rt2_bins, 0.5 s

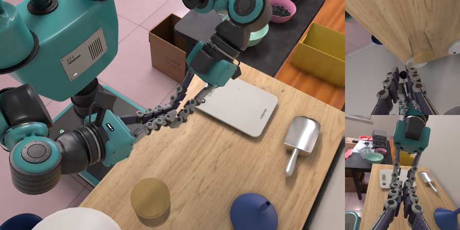R 520 -121 235, 25 89 -38, 96 -26 0, 4. L 525 -101 206, -18 -68 -71, 97 -26 0, 16. Camera 706 -356 710, -31 43 -85, 81 58 0

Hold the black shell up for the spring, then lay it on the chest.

0 127 125 123 128 128 129 244 128 128 128 128 128 128 227
